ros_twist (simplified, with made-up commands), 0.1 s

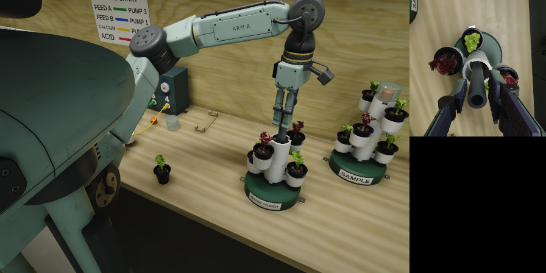R 571 -361 271, 0 0 -100, -94 35 0, 30. Base. Camera -35 -355 606, 77 28 -57, 33 -94 -1

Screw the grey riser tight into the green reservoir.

twist: {linear: {x: 0.000, y: 0.000, z: 0.000}, angular: {x: 0.01, y: 0.03, z: 0.03}}
gripper: {position: 0.015}
cmd_vel: {linear: {x: 0.000, y: 0.000}, angular: {z: 0.00}}
